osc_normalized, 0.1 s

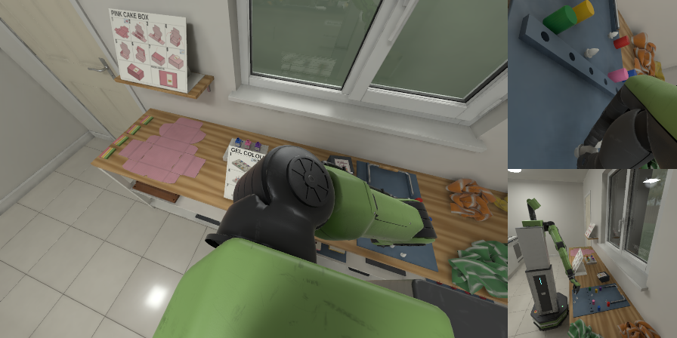R -436 -387 795, -40 26 -88, -55 -83 0, 1, tips 15 34 125, 16 57 126, 6 44 67, -10 41 60. Base. Head -72 56. Camera 71 -67 1603, 17 -53 -83, -95 -31 0

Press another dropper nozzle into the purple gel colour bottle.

[0.068, -0.142, 0.012, 0.039, -0.046, 0.130, 1.00, 0.000, 0.000, 0.000, 0.000, 0.000, 0.000, 0.000, 0.001, 0.008, 0.000, 0.001, 0.006, 0.000, 0.000, 0.000, 0.000, 0.000]
